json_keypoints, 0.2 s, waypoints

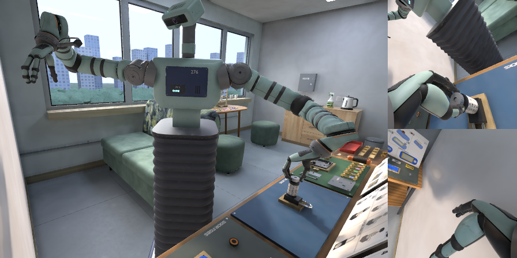R 358 -431 399, 0 0 -100, 100 0 0, 81, tips 13 -10 103, 18 89 104, 3 90 105. L 356 401 99, 0 -1 -100, 31 95 -1, 20, tips 13 -21 104, 21 -54 106, 5 -54 105. Base. Camera 989 58 421, -97 -2 -25, -3 100 4
{"right": {"points": [358.4, -431.1, 518.9, 308.1, -430.8, 398.8, 408.7, -430.8, 398.9], "thumb": [12.6, -10.3, 103.3], "index": [17.8, 89.0, 104.3], "middle": [3.4, 89.6, 105.3]}, "left": {"points": [356.1, 401.6, 218.8, 362.3, 419.9, 98.7, 349.7, 381.6, 99.0], "thumb": [12.9, -20.8, 104.4], "index": [20.6, -53.6, 105.7], "middle": [4.8, -53.8, 104.9]}, "base": [0.0, 0.0, 0.000]}

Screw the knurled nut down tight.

{"right": {"points": [358.4, -431.2, 519.0, 308.1, -430.9, 399.0, 408.7, -430.9, 399.0]}, "left": {"points": [356.2, 401.3, 218.4, 361.6, 420.5, 98.3, 350.2, 380.4, 98.6], "thumb": [12.9, -19.8, 104.4], "index": [20.6, -55.1, 105.8], "middle": [4.8, -55.3, 105.0]}, "base": [0.0, -0.1, 0.000]}
